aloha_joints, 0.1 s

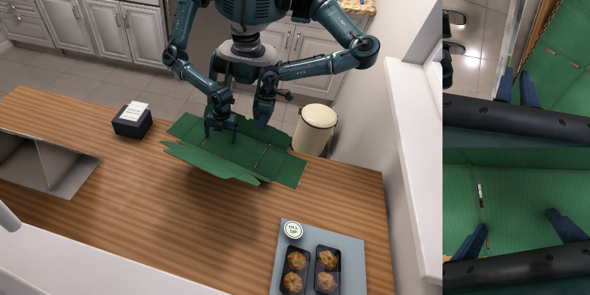R joints 45 5 -67 74 -137 91 -124, 446 9 815, 0 0 -100, -5 100 0, 100. L joints 77 43 -111 120 54 -69 -1, 371 158 865, 19 1 -98, 98 4 19, 13. Torso joints 469. Base. Camera 1184 208 1621, -64 -17 -75, -29 96 3
[1.338, 0.758, -1.942, 2.092, 0.935, -1.208, -0.017, 0.12, 0.792, 0.095, -1.161, 1.288, -2.397, 1.587, -2.172, 0.91, 0.469, 0.000, 0.000, 0.000]

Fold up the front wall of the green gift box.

[1.367, 0.749, -1.942, 2.050, 1.139, -1.198, -0.117, 0.00, 0.783, 0.094, -1.165, 1.276, -2.397, 1.572, -2.180, 0.91, 0.469, 0.000, 0.000, 0.000]
